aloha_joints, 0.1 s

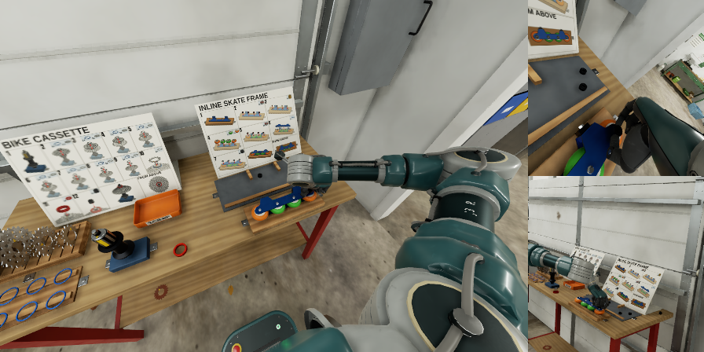R joints 76 72 -96 124 46 -100 129, 424 -340 50, 0 0 -100, 28 -96 0, 8, tips 17 31 106, 18 63 108, 7 45 63, -10 42 56, -22 42 51. Torso joints 705. Base. Head -23 48. Camera 126 -35 575, 62 -26 -74, -39 -92 0
[1.331, 1.253, -1.675, 2.169, 0.810, -1.754, 2.244, 0.08, 0.017, 0.031, 0.106, 0.018, 0.063, 0.108, 0.007, 0.045, 0.063, -0.010, 0.042, 0.056, -0.022, 0.042, 0.051, 0.705, 0.000, 0.000, 0.000, -0.396, 0.835]

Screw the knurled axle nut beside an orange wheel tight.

[1.315, 1.421, -1.697, 2.262, 0.639, -1.423, 1.807, 0.11, 0.017, 0.028, 0.107, 0.018, 0.064, 0.108, 0.007, 0.045, 0.063, -0.011, 0.042, 0.056, -0.021, 0.041, 0.052, 0.705, 0.000, 0.000, 0.000, -0.394, 0.835]
